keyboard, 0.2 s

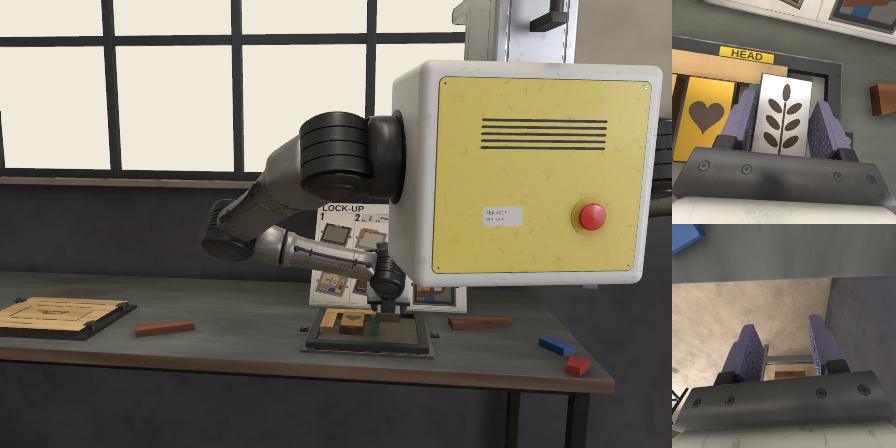R 587 313 1189, -10 99 0, -4 0 100, 49. L 128 367 1166, 10 63 77, 99 0 -13, 55. Base. Camera 1288, 0 15 99, 100 -1 0

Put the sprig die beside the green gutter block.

L> d15 f4 s5 q1 x10
